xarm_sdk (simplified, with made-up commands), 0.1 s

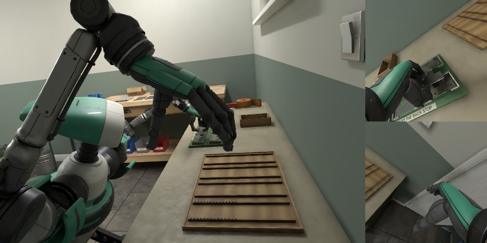R 554 -350 1174, -1 0 -100, 100 0 -1, 96, tips 15 -12 123, 21 106 124, 4 106 125, -13 107 122, -28 104 102. L 447 563 902, 5 -11 -99, -100 1 -5, 9, tips 18 -30 107, 18 -63 108, 7 -45 65, -10 -42 58, -22 -41 52. Base. Camera 628 -729 1304, -20 95 -25, 98 17 -13
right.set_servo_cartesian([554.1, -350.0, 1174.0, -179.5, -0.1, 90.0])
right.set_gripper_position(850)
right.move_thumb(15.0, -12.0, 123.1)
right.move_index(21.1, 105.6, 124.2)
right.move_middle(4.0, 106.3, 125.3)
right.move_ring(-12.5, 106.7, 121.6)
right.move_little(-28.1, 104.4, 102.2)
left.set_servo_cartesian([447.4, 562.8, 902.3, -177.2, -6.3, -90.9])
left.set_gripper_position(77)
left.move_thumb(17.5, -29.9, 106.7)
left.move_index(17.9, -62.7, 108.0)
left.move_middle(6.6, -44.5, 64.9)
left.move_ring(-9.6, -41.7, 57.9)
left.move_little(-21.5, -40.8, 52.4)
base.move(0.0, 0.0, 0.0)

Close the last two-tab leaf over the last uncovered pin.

right.set_servo_cartesian([554.0, -350.2, 1174.1, -179.5, -0.1, 90.0])
left.set_servo_cartesian([440.7, 575.4, 899.8, -177.3, -6.3, -90.9])
left.set_gripper_position(0)
left.move_thumb(17.5, -32.7, 104.5)
left.move_index(18.7, -57.8, 106.0)
left.move_middle(6.6, -44.5, 64.8)
left.move_ring(-10.5, -41.1, 58.4)
left.move_little(-21.2, -40.8, 52.2)
